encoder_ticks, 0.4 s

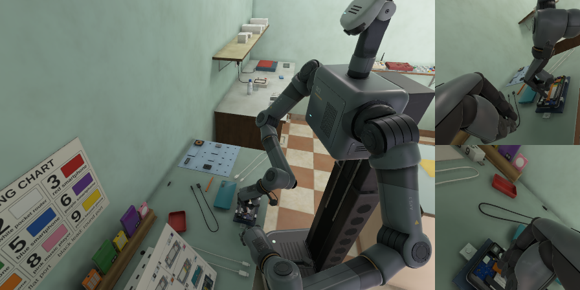R joints 35 17 -89 98 -1 -94 111, 392 68 865, 0 -1 -100, 97 -26 0, 0, tips 24 44 81, 24 48 124, 6 44 75, -13 40 67. L joints -12 35 12 90 -81 84 93, 408 284 981, 7 -43 -90, -34 84 -43, 0, tips 16 -41 123, 24 -52 125, 6 -51 124, -13 -52 121. Torso joints 796. Base. Camera 530 687 1687, -3 -80 -60, -100 6 -3
2442,2240,1031,3167,2037,979,3314,0,24,44,81,24,48,124,6,44,75,-13,40,67,1913,2441,2182,3072,1128,3008,3109,0,16,-41,123,24,-52,125,6,-51,124,-13,-52,121,796,0,0,2048

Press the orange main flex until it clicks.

2440,2238,1028,3159,2032,984,3317,0,24,45,81,24,47,124,6,44,75,-13,40,67,1913,2441,2182,3072,1128,3008,3108,0,16,-43,122,24,-50,124,6,-50,124,-13,-52,121,796,0,0,2048
